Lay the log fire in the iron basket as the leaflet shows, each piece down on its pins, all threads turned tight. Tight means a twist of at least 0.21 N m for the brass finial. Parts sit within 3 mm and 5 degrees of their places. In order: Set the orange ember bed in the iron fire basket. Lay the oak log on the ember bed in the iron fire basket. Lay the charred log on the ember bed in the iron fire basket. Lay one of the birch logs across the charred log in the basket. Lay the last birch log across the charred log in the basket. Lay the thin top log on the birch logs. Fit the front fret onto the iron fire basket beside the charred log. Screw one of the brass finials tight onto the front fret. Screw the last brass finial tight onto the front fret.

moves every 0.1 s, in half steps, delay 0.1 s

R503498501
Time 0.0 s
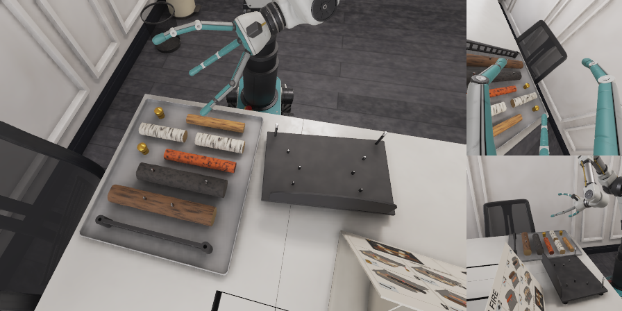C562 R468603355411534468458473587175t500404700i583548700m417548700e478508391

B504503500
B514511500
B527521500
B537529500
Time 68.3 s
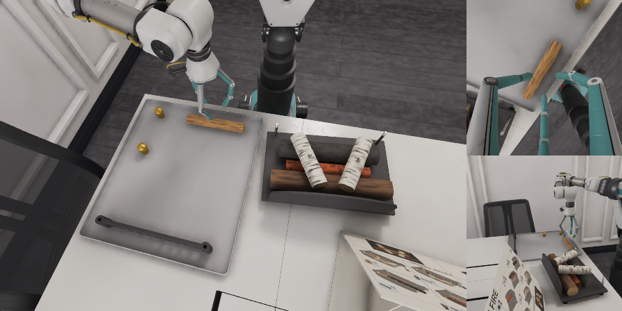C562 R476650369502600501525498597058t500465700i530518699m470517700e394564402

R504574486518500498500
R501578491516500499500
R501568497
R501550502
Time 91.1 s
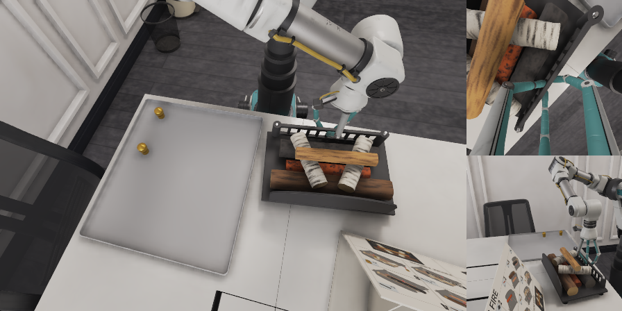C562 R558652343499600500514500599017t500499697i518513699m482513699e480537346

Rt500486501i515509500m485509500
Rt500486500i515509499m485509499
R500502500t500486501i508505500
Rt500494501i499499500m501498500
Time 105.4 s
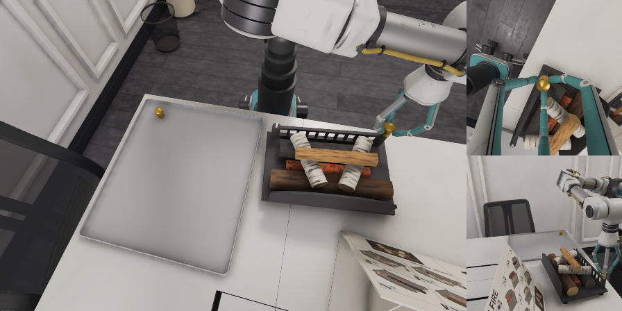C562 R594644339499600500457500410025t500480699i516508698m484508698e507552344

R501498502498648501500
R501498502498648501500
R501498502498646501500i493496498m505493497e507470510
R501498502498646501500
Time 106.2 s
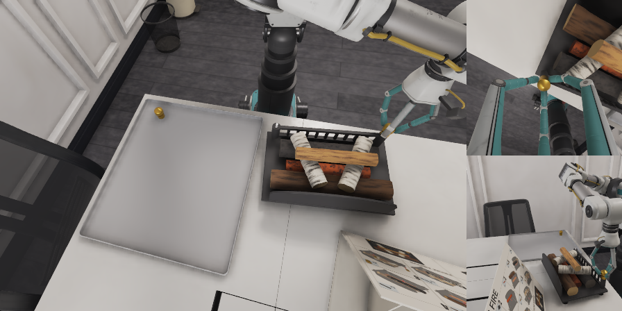C562 R594644339499600500406499534025t500480699i516508699m484509698e509544346

R500498500500646500500
R500498500498646501500
R500498500498646501500
R500498500498648501500e509484510
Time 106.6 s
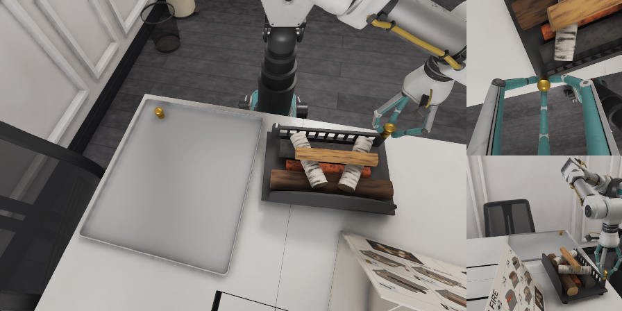C562 R594644339500600500457500590025t500481699i516509699m483509698e511539349

R500498500500648500500
R500498500500648500500e498498501
R500498500500646500500e505498503
R500498500498646501500e499504498
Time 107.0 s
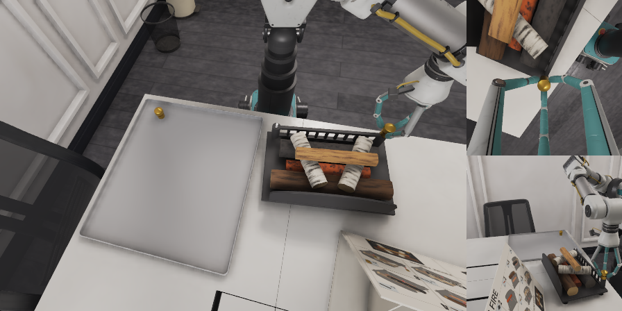C562 R594644339500600500533500594025t500481699i516509699m483509698e513536351

R498498501500648500500
R498498501500648500500
R499498503500640500500
R499498503500604500500i492494497m507494498
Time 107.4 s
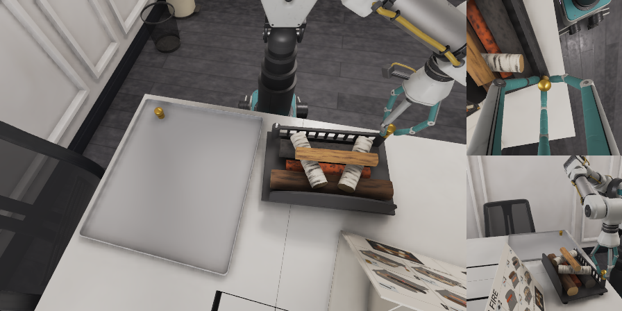C562 R594644339500600500590500543025t500482699i517509699m483508698e513535351

hold
hold
hold
hold
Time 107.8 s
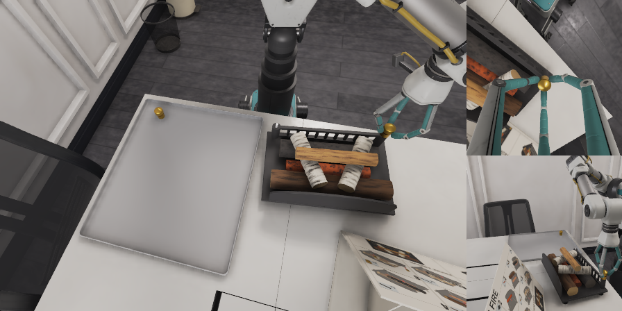C562 R594644339500600500600500500025t500482699i517509699m484508698e515532353

hold
R499498503500496500500t500503499i493496498m505496499
R499498503500486500500t500501499i498499499m502499499
R499498503500450500500t500499500i501500500m499500500
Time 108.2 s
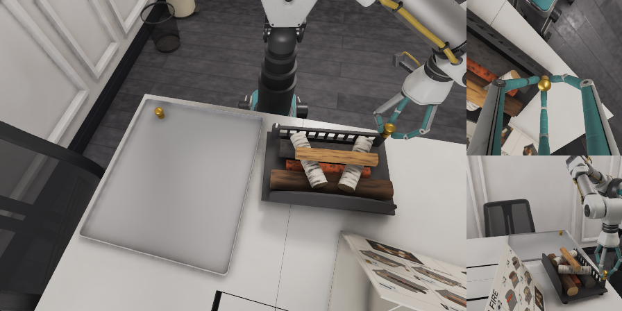C562 R594644339500600500600500501025t500481699i517510699m483509699e515532353

R501498502500410500500t500499500i501500500m499500500
R501498502500378500500t500499500i501500500m499501500
R501498502500362500500t500499500i501500500
R501498502500358500500
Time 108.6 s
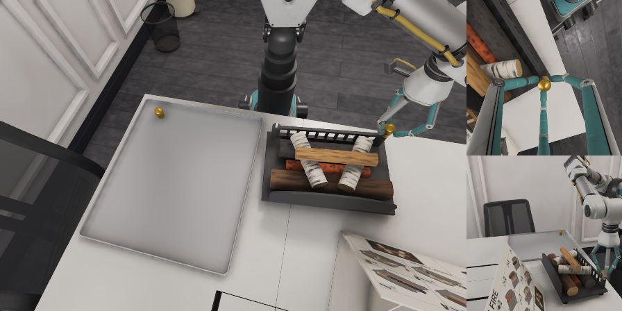C562 R594644339500600500585500552029t500480699i518510699m481509699e512536350

R501498502500356500500
R501498502500354500500t500499500m501500500
R499498503500354500500
R501498502500352500500
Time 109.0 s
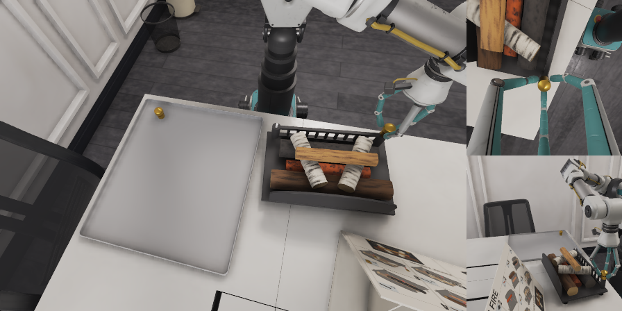C562 R594644339500600500524500597030t500479699i519510699m482510699e510542347

R501498502500354500500i500501500
R501500502500354500500
R501498502500354500500
R499498503500354500500
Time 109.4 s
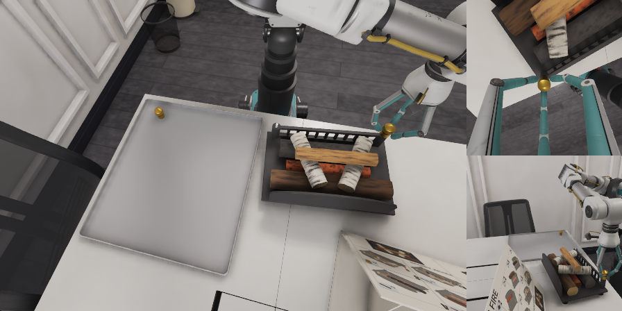C562 R594644339499600500449499586030t500479699i519511699m482510699e508548345

R500498500500352500500
R501498502500352500500m499500500
R500498500500352500500
R501498502500354500500e494522494
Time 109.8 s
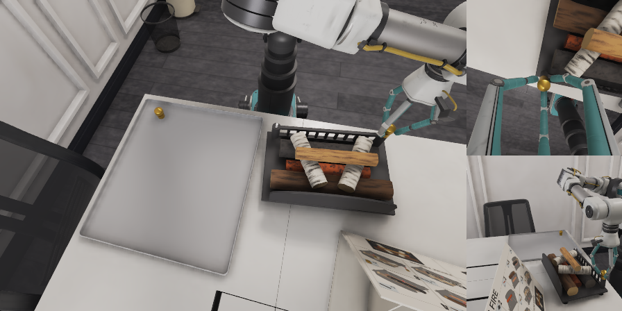C562 R594644339499600500403499525030t500479699i519511699m481510699e507552344

R501498502500354500500t500499500m500501500
R501498502500354500500i501500500
R501498502502354499500
R501500502502354499500t500500501m499501501
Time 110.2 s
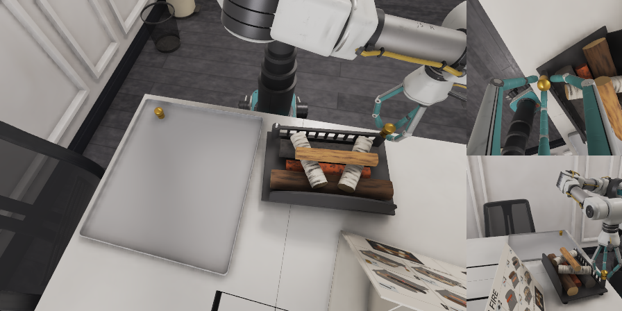C562 R594644339499600500409499458031t500478699i519511699m481510699e507554343

R501498502500354500500
R501500502500352500500i500501500
R501498502500352500500
R501498502500352500500e495514497
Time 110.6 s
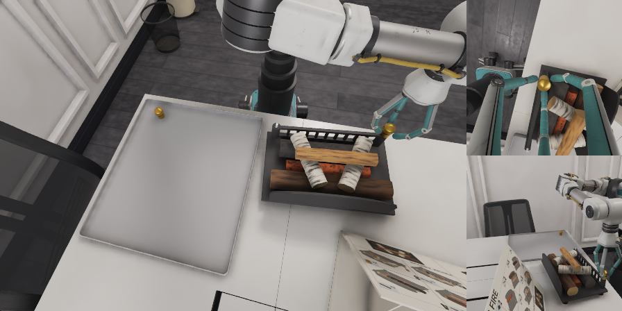C562 R594644339500600500475500403033t500478700i520511699m480511700e506559342

R501498502500354500500
R501498502500354500500
R501498502500354500500t500499500
R501498502500354500500
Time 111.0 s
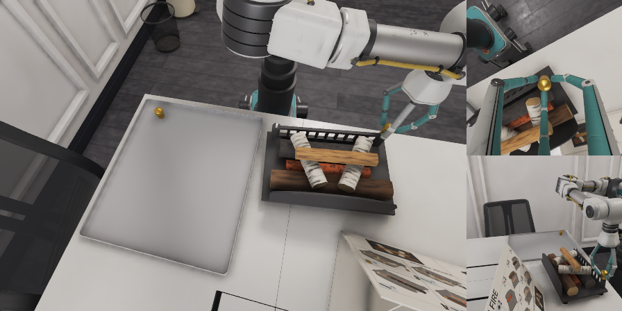C562 R594644339500600500541500409033t500478700i520512699m480511700e506560342

R501498502501360502500
R501500502501396502500
R501498502500438500500
hold
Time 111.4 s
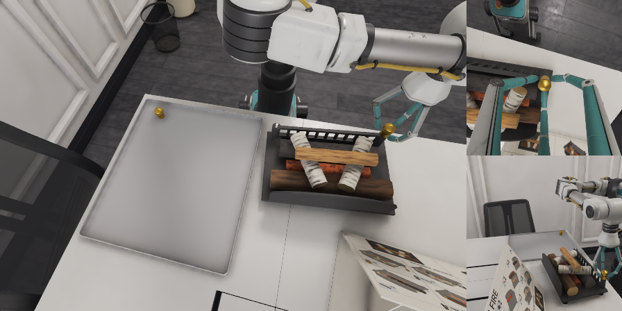C562 R594644339500600500589500455033t500477700i520512699m480511700e505562342

hold
hold
hold
R501500502500504500500t500503500i498499500m503499500
R501500502500514500500t500506500i497498500m505497500
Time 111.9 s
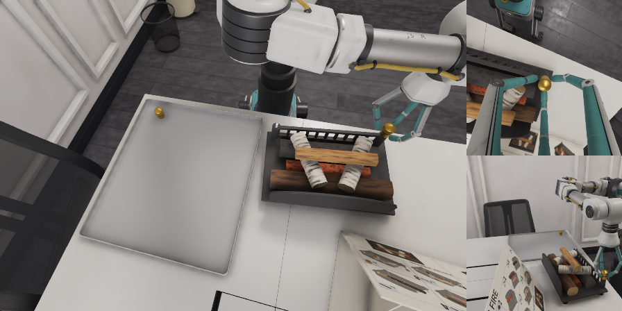C562 R594644339500600500592500462033t500477700i520512699m480511700e505563342

R501498502500550500500i497498500
R501498502500590500500t500504500i501500500m504498500
R501498502500622500500t500504499i495498499m505496498
R501498502500638500500t500508497i488495497m510493496e501484502
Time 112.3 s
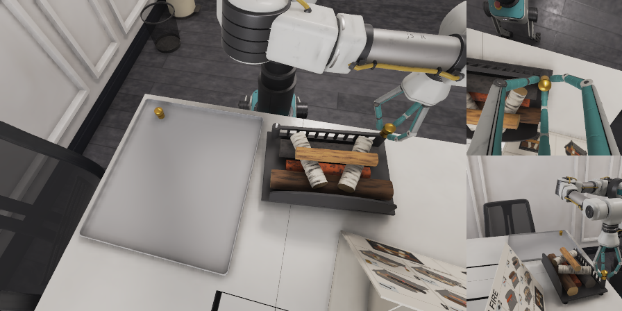C562 R594644339500600500578500437026t500482700i519510699m484510700e505562342

R503498501500644500500t500505497i491496497m506495497
R503498501500646500500t500505498i492497498
R503498501498648501500
R501496502498648501500m506497498
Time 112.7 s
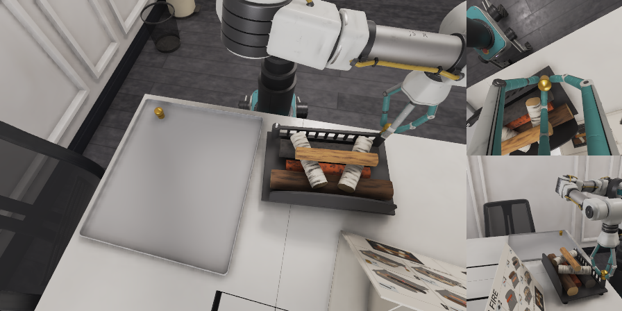C562 R594644339500600500514500401025t500481699i517509699m484509699e506559342

R501496502500648500500
R501496502500646500500t500507498m508497497
R500498500500646500500t500508498i491497497m508496497e501480504
R500496500500646500500
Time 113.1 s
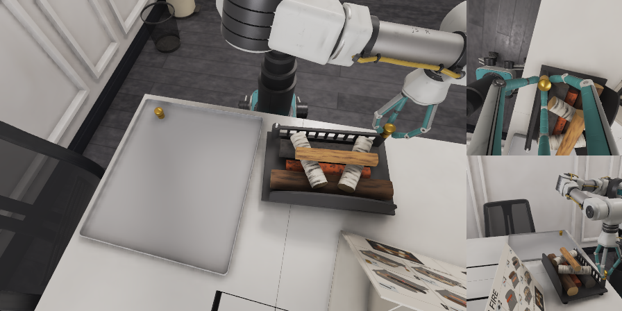C562 R594644339500600500448500415025t500481699i517509699m484509699e506558342

R500496500498648501500i490496497m509495497
R500496500498648501500
R500496500498648501500t500509497
R500496500500648500500m510496497
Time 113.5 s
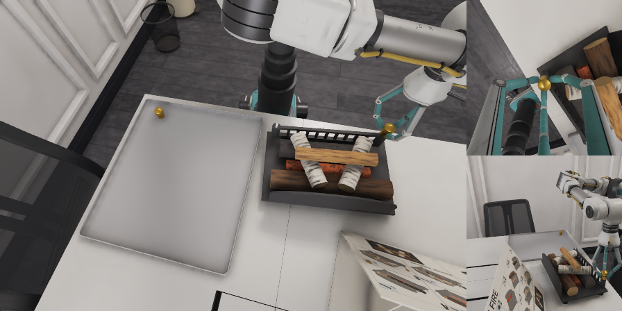C562 R594644339500600500403500476025t500481699i517509699m484508699e507554343

R498496501500646500500
R498496501500646500500e504474507
R498496501498646501500
R498496501498648501500
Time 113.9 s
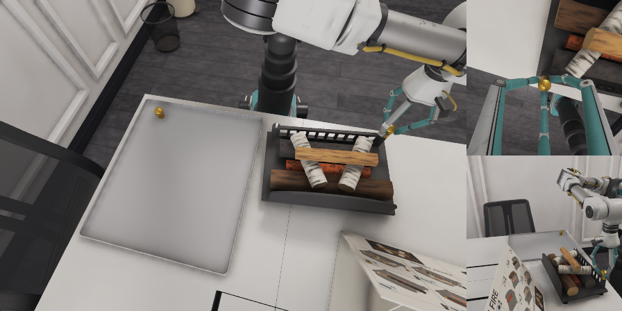C562 R594644339500600500414500552024t500482699i517510699m484509699e507551344

R498496501500648500500
R496496501500648500500
R496496501500646500500t500507498i491494496
R497496503500646500500
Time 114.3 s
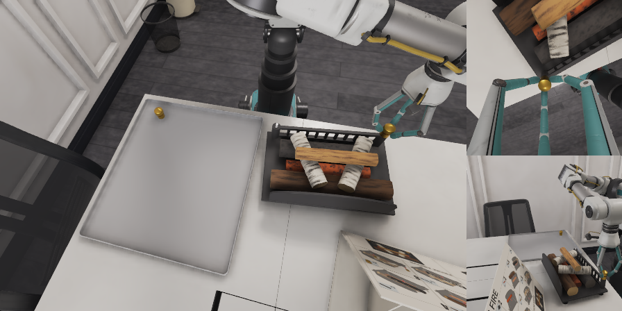C562 R594644339500600500476500597024t500482699i517510699m484509699e509546346

R499496503500646500500e511464515
R499496503500648500500
R499496503501648502500
R499496504500648500500
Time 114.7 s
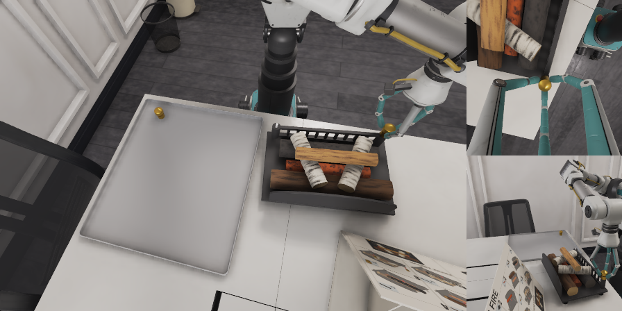C562 R594644339500600500551500586025t500483699i517510699m484510699e510541348

R499496504500646500500
R499496504500640500500i489495497m509493497
R499496504500604500500
hold
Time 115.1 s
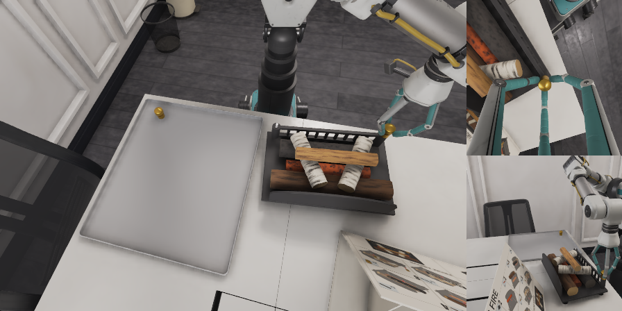C562 R594644339500600500599500517024t500482699i517510699m484509699e514534352

hold
Rm511495496
hold
hold
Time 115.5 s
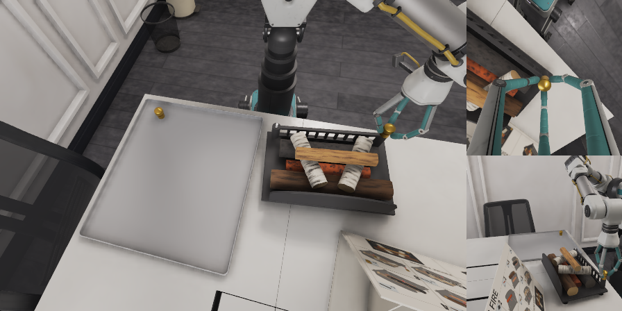C562 R594644339500600500600500499024t500482699i517510699m484509700e514533352

R501496502500496500500t500505499i493496498m508496497
R501496502500486500500t500502499i497499499m503499499
R501496502500450500500t500499500i501500500m499500500
R501496502500410500500t500499500i501501500m499501500
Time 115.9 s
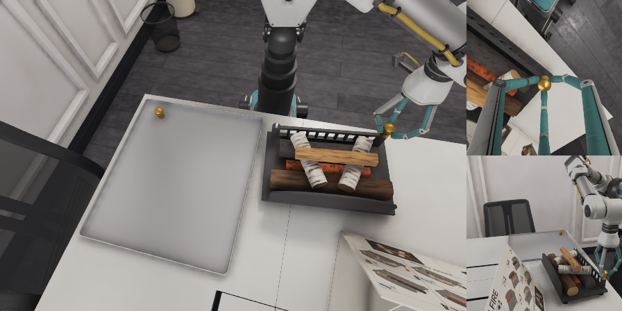C562 R594644339500600500600500507026t500481699i517511699m483509700e514534352

R501496502500378500500t500498500i502501500m499501500
R498498501500362500500m499501500
R501500502500358500500i501500500
R499500503500356500500t500499500m499501500
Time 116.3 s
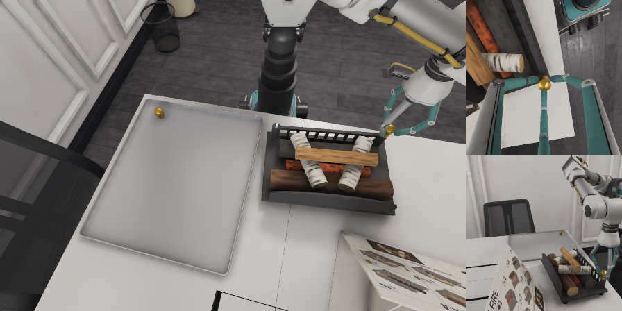C562 R594644339500600500580500560030t500479699i519512699m481510700e512538350

R499500503500354500500t500499500m499501500
R501498502500354500500t500499500
R501498502500352500500
R501498502500354500500t500499500i501500500
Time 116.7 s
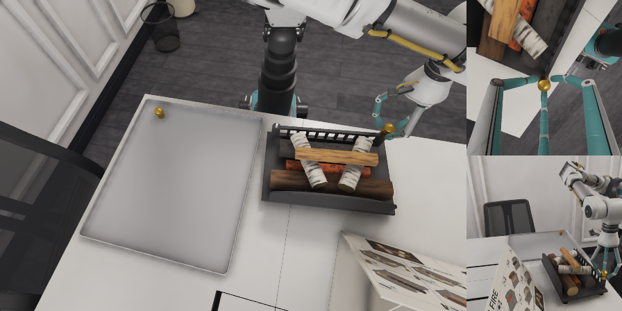C562 R594644339500600501515500599032t500478699i519511699m480511700e509543347

R501498502500354500500
R501498502500354500500e493524492
R500498500500352500500
R501498502500352500500
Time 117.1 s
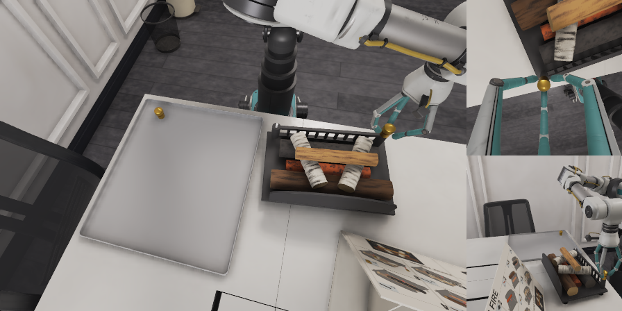C562 R594644339500600500441499581033t500477699i520511699m480511700e508548345

R501498502500352500500
R501498502500354500500
R501498502500354500500
R501498502500354500500
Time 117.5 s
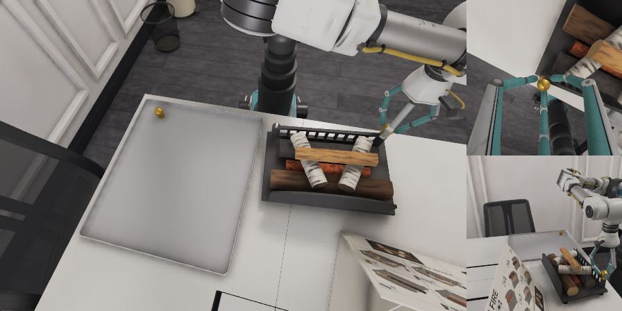C562 R594644339499600500400499506033t500477699i520511699m480511700e507553344

R501498502500354500500
R501498502500354500500
R501498502500354500500
R501498502502352499500
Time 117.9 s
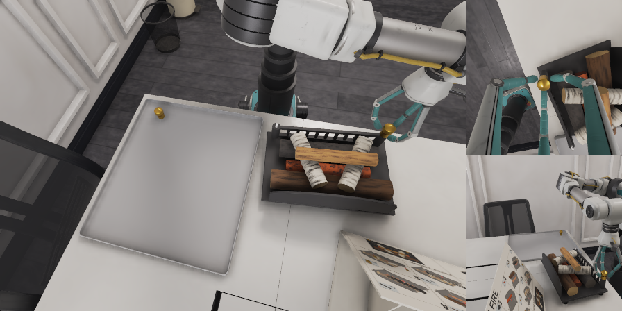C562 R594644339499600500425499434033t500477699i520511699m480511700e506557343

R501500502502352499500e497518497
R501498502502352499500
R501498502500354500500
R501498502500354500500
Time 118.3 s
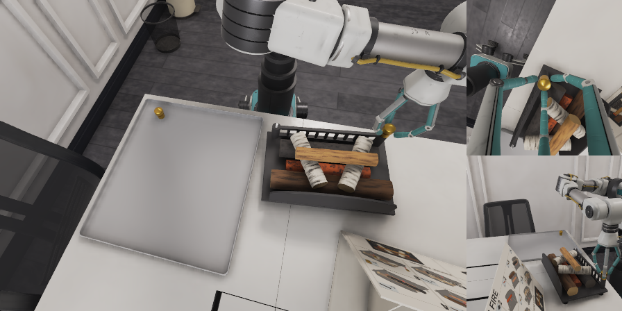C562 R594644339500600500484500401033t500477699i520511699m480511700e506559342

R501498502500354500500
R501498502500354500500
R501498502500354500500
R501500502500360500500
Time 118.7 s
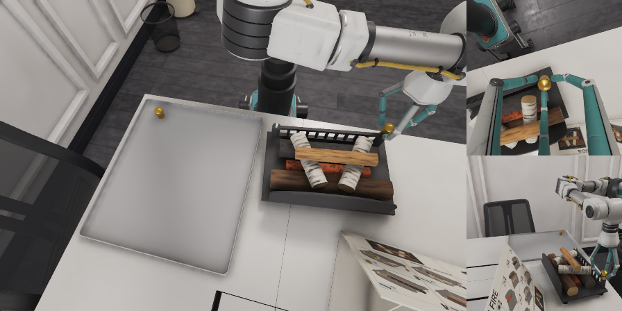C562 R594644339500600500558500419033t500477699i520511699m480511700e505561342

R501498502500396500500
R501498502500438500500
R501498502
hold
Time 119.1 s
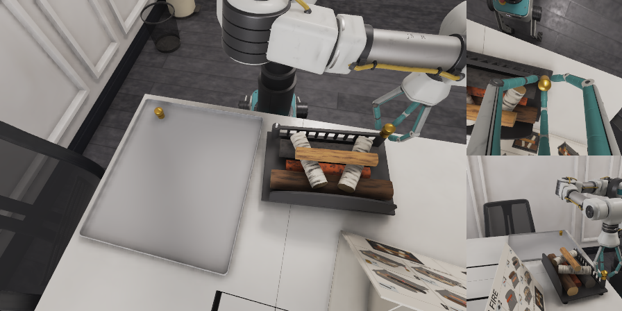C562 R594644339500600500591500460033t500477699i520511699m480511700e505563342

hold
hold
R501498502500504500500t500502500i498499500m503499499
R501498502500514500500t500504500i496498500m505497499
R501498502500550500500m504498500
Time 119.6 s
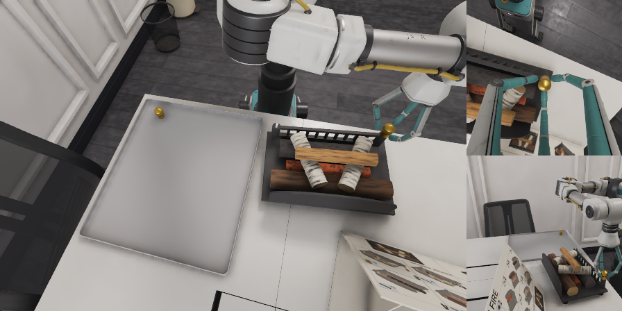C562 R594644339500600500592500461030t500479699i519511699m482510699e505563342

R501498502498590501500t500504500i496498500m499500500
R501498502498622501500t500504500i500501500e503486501
R501498502498638501500t500503499i494497498m506496498
R500498500500644500500t500504498i491496497m509495498
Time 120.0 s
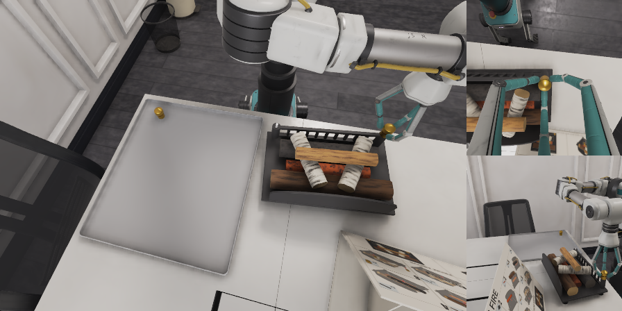C562 R594644339500600500572500431027t500482699i518510700m482510699e505562342

R502498499500646500500t500502499i493497498m505497499
R501498502500648500500t500503499i492498498
R501498502498648501500t500504499i491498498m505498499
R501498502498648501500t500505499e501480504
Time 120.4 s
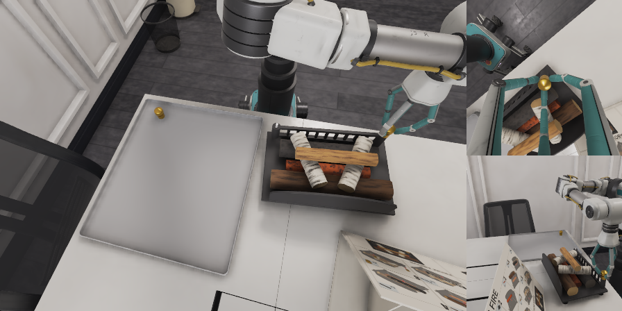C562 R594644339499600500504500400025t500481699i518509699m484509699e506560342

R501498502498646501500i491497497m506497498
R500498500500646500500
R500498500499646498500t500506498i490497497m507497498
R500498500499648498500t500507498m508496498
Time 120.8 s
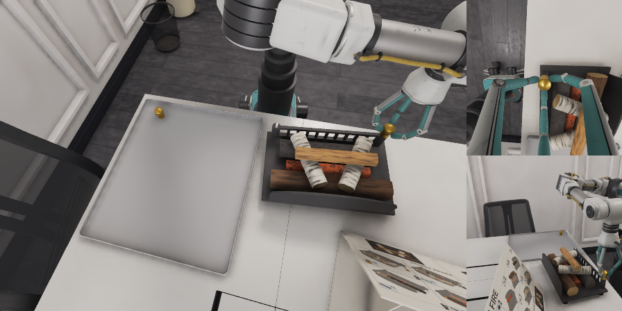C562 R594644339499600500432500426025t500481699i518508699m484509699e506557343

R500498500498648501500i489496497m509496497
R500498500498648501500t500508498e506476506
R500498500498646501500
R498498501498646501500
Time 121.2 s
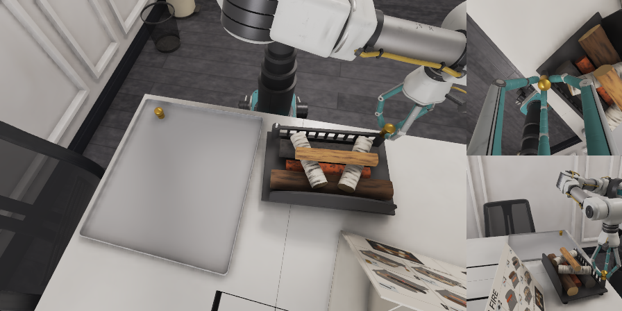C562 R594644339500600500400500496024t500481699i517508699m484508699e507554343

R498498501500646500500t500507498i490495497m510496497
R498498501500648500500
R498498501500648500500
R498498501498648501500e507470510
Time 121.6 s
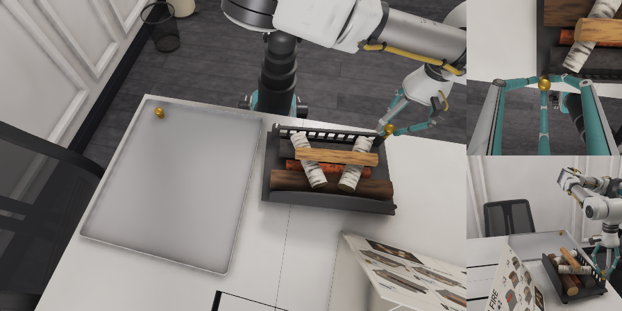C562 R594644339500600500426500567024t500482699i517509699m484508699e507550344

R498498501498646501500
R499498503500646500500
R499498503500646500500
R499498503500648500500
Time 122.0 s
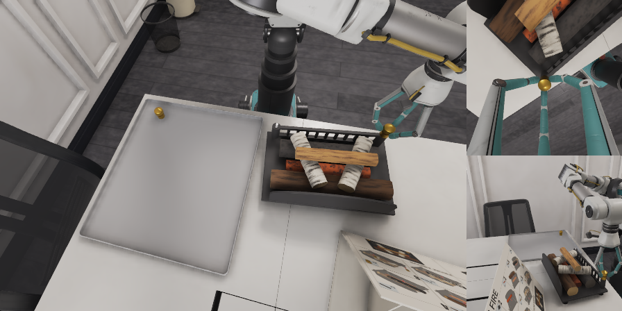C562 R594644339500600500495500600024t500482699i517509699m484509699e509545346

R499498503501648502500e516462518
R499498503500648500500
R499496503500646500500
R499498503500646500500
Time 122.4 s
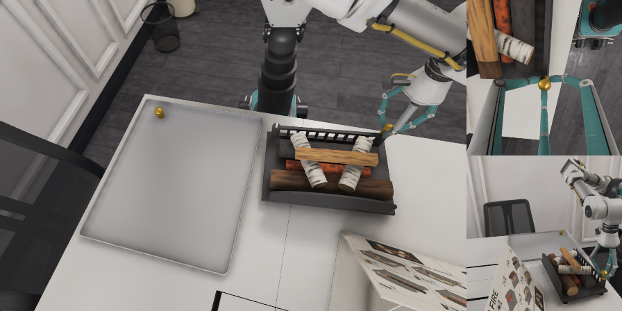C562 R594644339500600500567500574024t500482699i517509699m484509699e511540348

R499498503500640500500
R499498503500604500500
hold
R501498502500526500500
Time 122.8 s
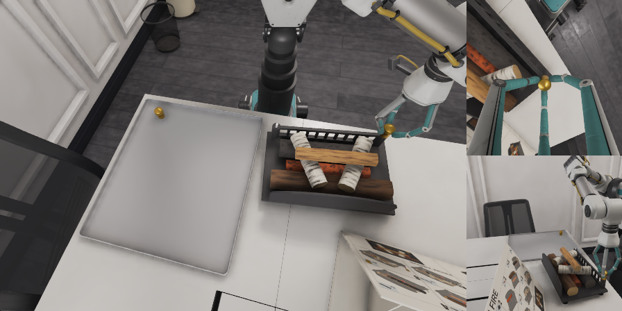C562 R594644339500600500600500506024t500482699i517509700m484509699e514534352

hold
R501496502
hold
Rt500505499i492496498m507496498
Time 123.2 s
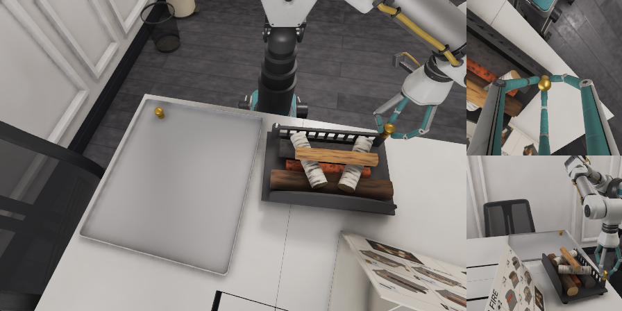C562 R594644339500600500600500499024t500482699i517509700m484509699e514534352

R501498502500496500500t500502499i497499499m502499499
R501498502500486500500t500499500i501500500m499500500
R501498502500450500500t500499500i501501500m499501500
R501498502500410500500t500498500i501501500m499501500
R499498503500378500500t500498500i502501500m499501500
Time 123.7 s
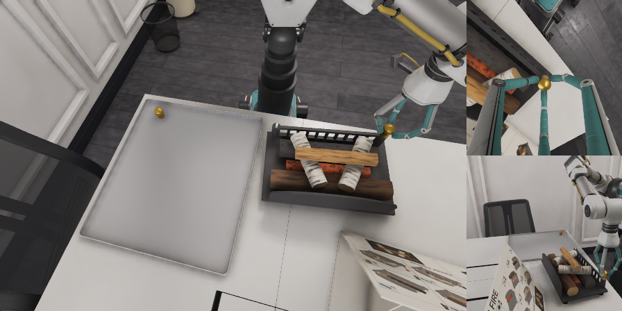C562 R594644339500600500598500519028t500480699i519510700m482510699e513535351

R499498503500362500500m499501500
R499498503500356500500m499501500
R501498502500354500500m499501500
R501498502500352500500t500499500
